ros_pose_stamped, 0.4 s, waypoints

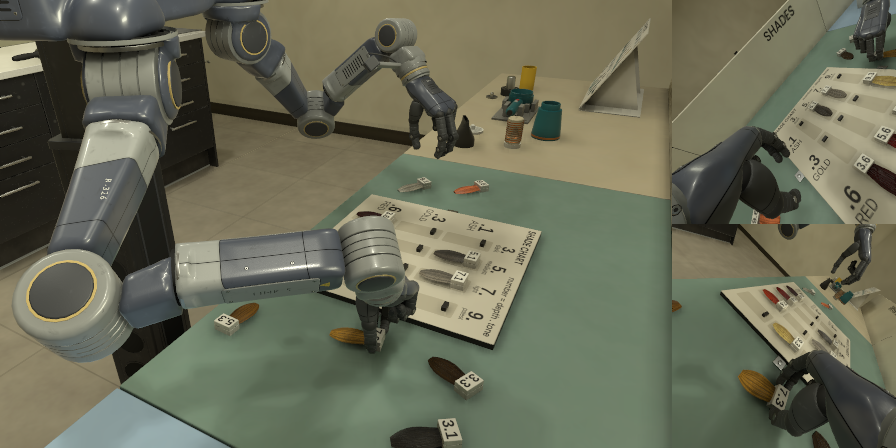R 404 -235 18, 0 0 -100, 13 99 0, 30, tips 15 24 125, 24 69 126, 7 68 126, -10 40 66, -22 39 59. L 471 200 154, 1 0 -100, -78 63 0, 46, tips 15 -16 124, 24 -77 125, 6 -77 126, -10 -41 66, -22 -39 59. Base. Camera 445 -825 524, -14 87 -48, 99 16 -2
right_pose: {position: {x: 0.4035, y: -0.2351, z: 0.0184}, orientation: {x: 0.067, y: 0.998, z: -0.001, w: 0.001}}
right_gripper: {position: 0.0297}
right_thumb: {thumb_x: 0.0154, thumb_y: 0.0238, thumb_z: 0.1250}
right_index: {index_x: 0.0238, index_y: 0.0691, index_z: 0.1258}
right_middle: {middle_x: 0.0066, middle_y: 0.0679, middle_z: 0.1262}
right_ring: {ring_x: -0.0098, ring_y: 0.0403, ring_z: 0.0661}
right_little: {little_x: -0.0216, little_y: 0.0393, little_z: 0.0593}
left_pose: {position: {x: 0.4714, y: 0.2003, z: 0.1536}, orientation: {x: -0.430, y: 0.903, z: 0.000, w: 0.003}}
left_gripper: {position: 0.0460}
left_thumb: {thumb_x: 0.0151, thumb_y: -0.0163, thumb_z: 0.1242}
left_index: {index_x: 0.0236, index_y: -0.0774, index_z: 0.1255}
left_middle: {middle_x: 0.0065, middle_y: -0.0772, middle_z: 0.1257}
left_ring: {ring_x: -0.0099, ring_y: -0.0405, ring_z: 0.0658}
left_little: {little_x: -0.0217, little_y: -0.0395, little_z: 0.0593}
base: {forward: 0.0000, left: 0.0000, turn_left: 0.000}

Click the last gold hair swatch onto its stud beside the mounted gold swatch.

right_pose: {position: {x: 0.4035, y: -0.2351, z: 0.0185}, orientation: {x: 0.067, y: 0.998, z: -0.001, w: 0.001}}
right_gripper: {position: 0.0133}
right_thumb: {thumb_x: 0.0157, thumb_y: 0.0367, thumb_z: 0.1212}
right_index: {index_x: 0.0230, index_y: 0.0626, index_z: 0.1242}
right_middle: {middle_x: 0.0061, middle_y: 0.0614, middle_z: 0.1236}
right_ring: {ring_x: -0.0098, ring_y: 0.0403, ring_z: 0.0641}
right_little: {little_x: -0.0213, little_y: 0.0392, little_z: 0.0587}
left_pose: {position: {x: 0.4712, y: 0.2003, z: 0.1536}, orientation: {x: -0.430, y: 0.903, z: 0.000, w: 0.003}}
left_thumb: {thumb_x: 0.0152, thumb_y: -0.0163, thumb_z: 0.1242}
left_index: {index_x: 0.0233, index_y: -0.0778, index_z: 0.1251}
left_middle: {middle_x: 0.0066, middle_y: -0.0779, middle_z: 0.1257}
left_little: {little_x: -0.0207, little_y: -0.0396, little_z: 0.0589}
